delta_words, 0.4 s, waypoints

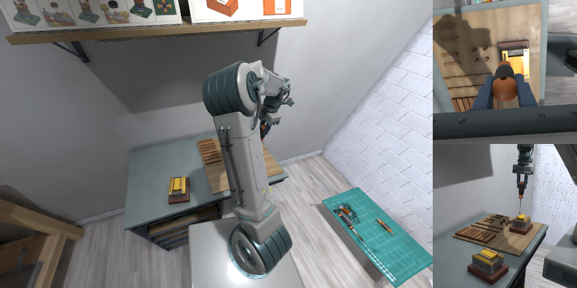R 236 481 543, 0 100 1, 29 1 -96, 31. Base. Camera 750, 0 73 68, 100 0 0

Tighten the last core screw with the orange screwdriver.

R left 1 down 3 away 1 cw 52 close 10 B500500500
